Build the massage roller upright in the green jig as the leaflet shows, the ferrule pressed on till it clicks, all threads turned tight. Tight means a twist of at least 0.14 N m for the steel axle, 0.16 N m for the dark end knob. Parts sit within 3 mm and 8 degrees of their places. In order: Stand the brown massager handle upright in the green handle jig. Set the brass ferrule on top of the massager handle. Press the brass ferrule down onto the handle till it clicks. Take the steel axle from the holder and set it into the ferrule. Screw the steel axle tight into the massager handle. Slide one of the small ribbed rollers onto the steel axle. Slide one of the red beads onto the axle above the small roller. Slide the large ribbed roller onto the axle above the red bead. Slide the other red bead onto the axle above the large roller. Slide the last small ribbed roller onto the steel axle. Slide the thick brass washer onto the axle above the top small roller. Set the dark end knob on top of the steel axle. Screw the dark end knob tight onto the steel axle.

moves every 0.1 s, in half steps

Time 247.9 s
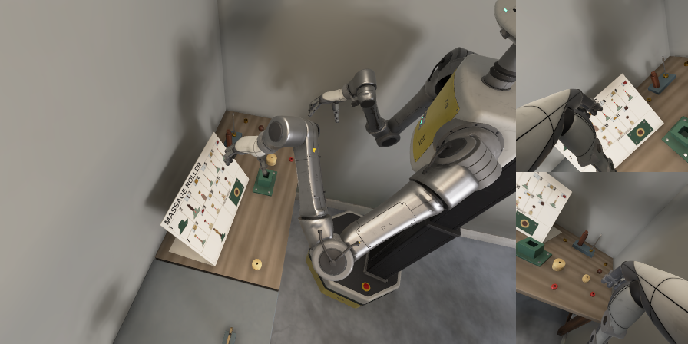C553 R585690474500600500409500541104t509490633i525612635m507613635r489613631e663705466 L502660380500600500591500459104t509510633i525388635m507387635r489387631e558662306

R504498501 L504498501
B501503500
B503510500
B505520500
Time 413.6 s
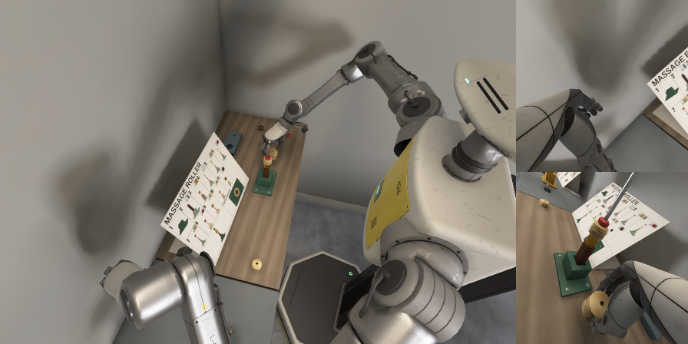C553 R528722451499600501413500451042t514521634i525579635m507578635r489544564e617622476 L442660287500600500591500459104t509510633i525388635m507387635r489387631e509661219

R499398489498480499500t501512498r500501497
R497394487499478498500t501511498r500501497
R497394487499476498500t501511498
R497392487500476500500t501511498r500501498
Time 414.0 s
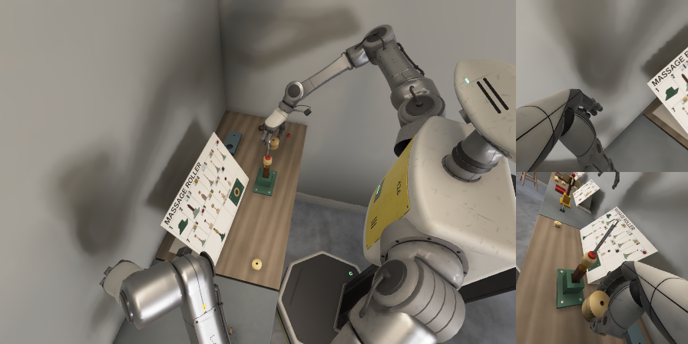C553 R528701448500600501421500438042t514521634i525579635m507578635r489545561e619609477 L442660287500600500591500459104t509510633i525388635m507387635r489387631e509661219

R499392487500476500500t501511498r500502499
R499392487499476498500t501511498
R497392487499478498500t501511498
R497392487498478499500t500511498
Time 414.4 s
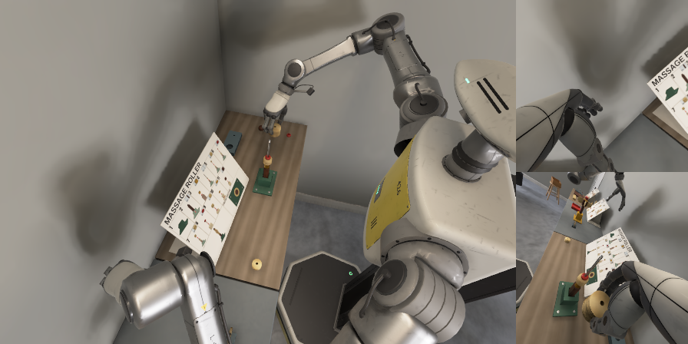C553 R527678446500600501433500426042t514521634i525579635m507578635r489547560e621599476 L442660287500600500591500459104t509510633i525388635m507387635r489387631e509661219

R494396482498476499500t500511498
R487402472499474498500t500511498
R473428454501474498500t500511498
R456466433500474500500t500511498
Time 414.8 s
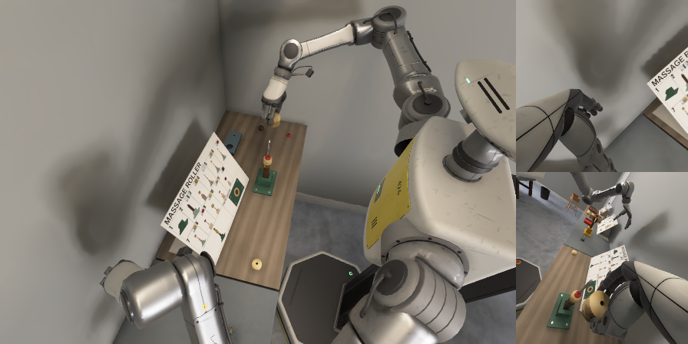C553 R523661438500600501447500415042t514521634i525579635m507578635r489547560e617593476 L442660287500600500591500459104t509510633i525388635m507387635r489387631e509661219

R447494426500478500500t500511498
R452504432498482499500t500511498
R465504445498486499500t500511498
R479504463500490500500t500511498
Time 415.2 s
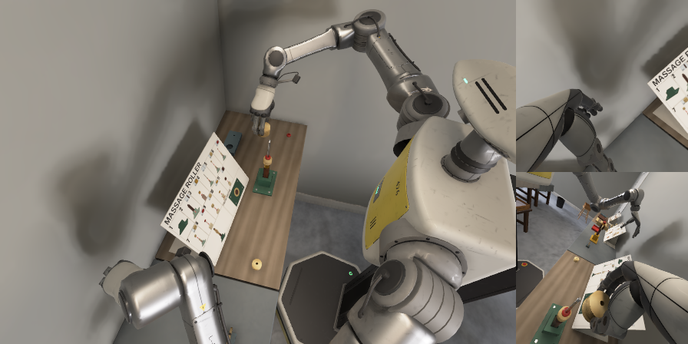C553 R513662425500600500458500409042t514521634i525579635m507578635r489547560e602596475 L441660287500600500591500459104t509510633i525388635m507387635r489387631e509661219

R491500479t500511498
R498498491t500511498
Rt500511498
R502500499t500511498
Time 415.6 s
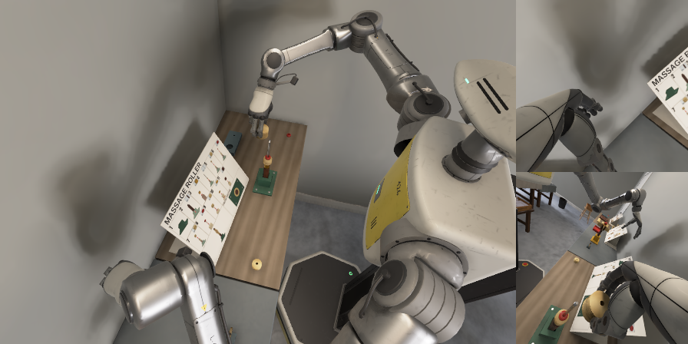C553 R512663424500600500459500409042t514521634i525579635m507578635r489547560e599596474 L442660286500600500591500459104t509510633i525388635m507387635r489387631e509661219

Rt500511498
Rt500511498
Rt500511498
Rt500511498
Rt500511498
Rt500511498
R506498500t500511498
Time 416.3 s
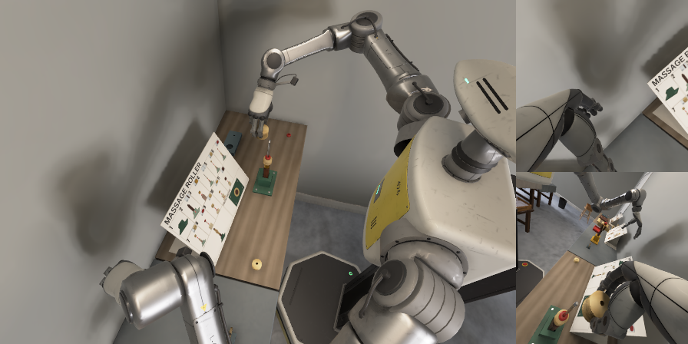C553 R512663423500600500459500409042t514521634i525579635m507578635r489547560e599597474 L442660286500600500591500459104t509510633i525388635m507387635r489387631e509661219

R514498495t500511498
R523498492501500502500t500511498e510492501
R530500489t500511498e520492503
R532500488501500502500t500511498e520496503
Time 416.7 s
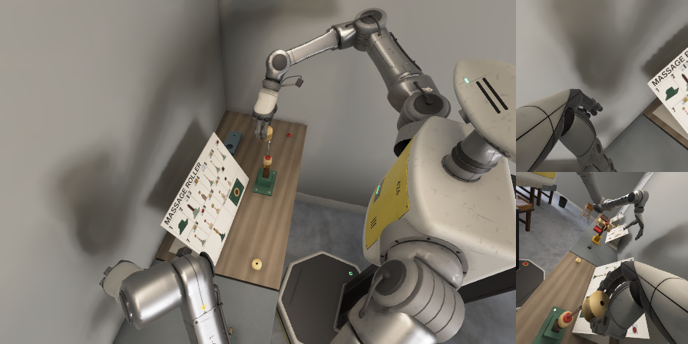C553 R516663422499600501459500409042t514521634i525579635m507578635r489547560e602595475 L442660286500600500591500459104t509510633i525388635m507387635r489387631e509661219

R530504489t500511498e516496502
R520504493t500511498
R512506495t500511498
R505506497t500511498
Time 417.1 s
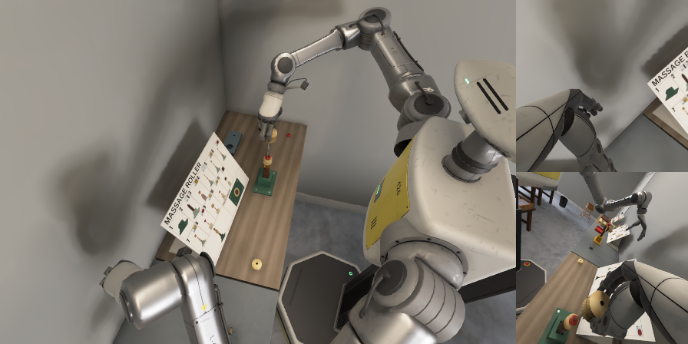C553 R520664420499600501459501409042t514521634i525579635m507578635r489547560e605594475 L442660286500600500591500459104t509510633i525388635m507387635r489387631e509661219

R502506499t500511498
R502508499499500502500t500511498
R502512499t500511498
R504512499t500511498
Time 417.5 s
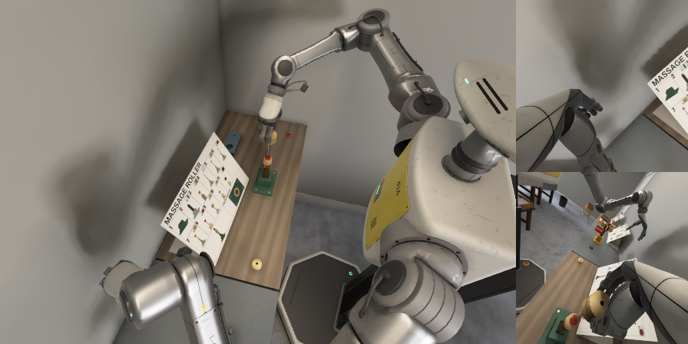C553 R520667420498600501459500409042t514521634i525579635m507578635r489547560e605595475 L442660286500600500591500459104t509510633i525388635m507387635r489387631e509661219

Rt500511498
Rt500511498
Rt500511498
Rt500511498
R502508501t500511498
R502528501t500511498
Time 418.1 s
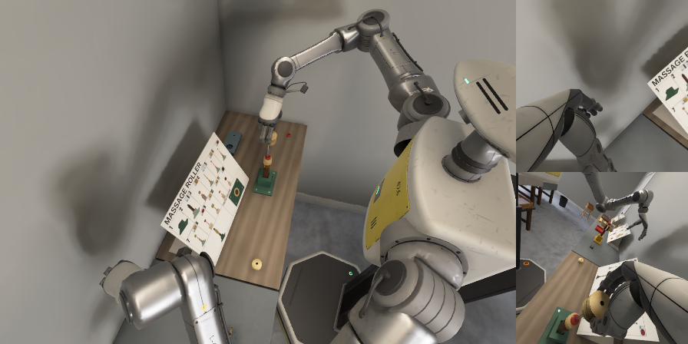C553 R520668420498600501459500409042t514521634i525579635m507578635r489547560e605596475 L442660286500600500591500459104t509510633i525388635m507387635r489387631e509661219

R502548499t500511498
R502562499t500511498
R502566501t500511498
R502566501t500511498
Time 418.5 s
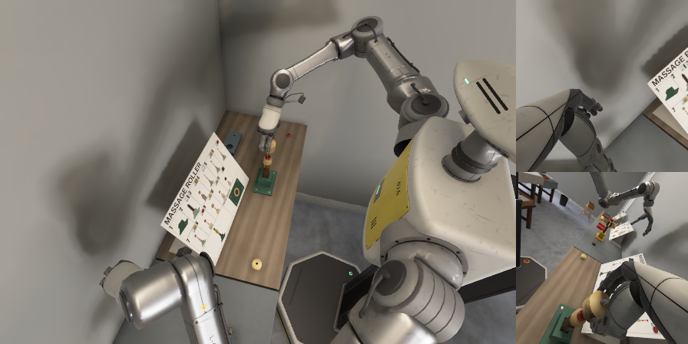C553 R520680421498600501459500409042t514521634i525579635m507578635r489547560e603602476 L442660286500600500591500459104t509510633i525388635m507387635r489387631e509661219

R502556499t500511498
R502540499t500511498
R502524499t500511498
Rt500511498
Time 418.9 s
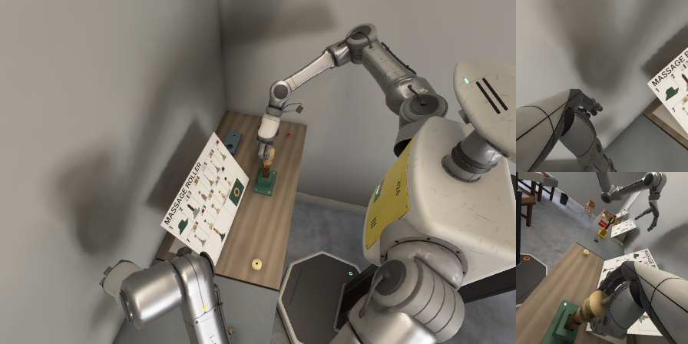C553 R520690421498600501459500409042t514521634i525579635m507578635r489547560e601608476 L442660287500600500591500459104t509510633i525388635m507387635r489387631e509661219

Rt500511498
Rt500511498
Rt500511498
Rt500511498
Rt500509499i500496500m500496499
Rt500503500i500498500m500498500
Rt500499500i499500500m500501500
Ri500501500
R502500501m500501500
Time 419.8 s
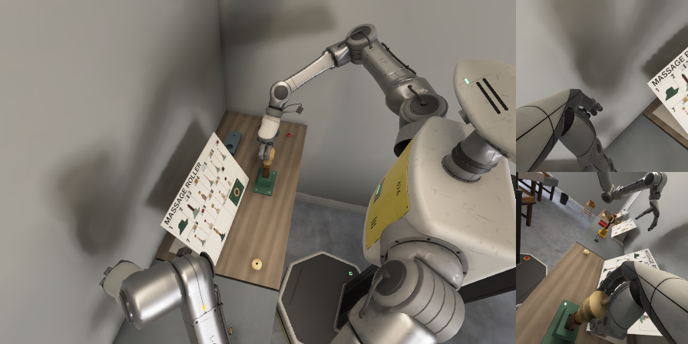C553 R520690420498600501459500409044t513519634i525580635m507579635r489547560e601608476 L442660286500600500591500459104t509510633i525388635m507387635r489387631e509661219

Rt500499500i500501500m500501500
Rt500498500i500503500m500503500
Rt499494500i500507500m500508500r500499503
Rt499493500i500508500m500509500r500498506
Rt499495500r500497507
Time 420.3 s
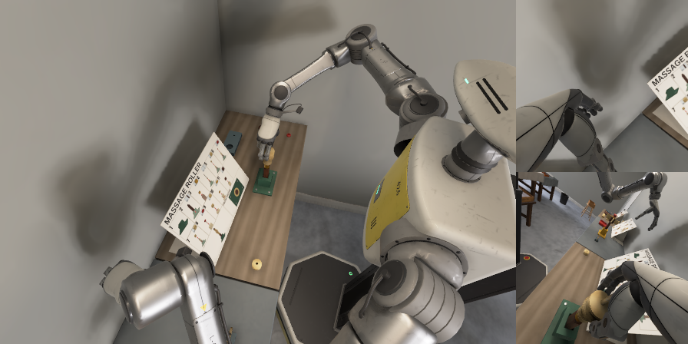C553 R520690421498600501459500409057t513514634i526587636m507587636r489545563e601608476 L442660286500600500591500459104t509510633i525388635m507387635r489387631e509661219

Rr500498507
R502498499
R502496499r500500503
R502478499
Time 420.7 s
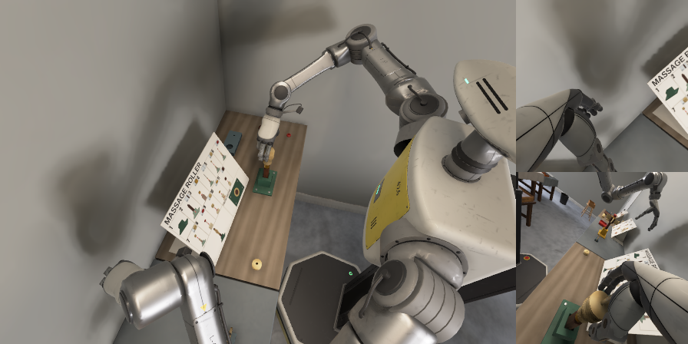C553 R520690421498600501459500409062t512512634i525589635m507590635r489543570e601608476 L442660286500600500591500459104t509510633i525388635m507387635r489387631e509661219

R502454499
R502436501
R502426501
R506416508500494500500
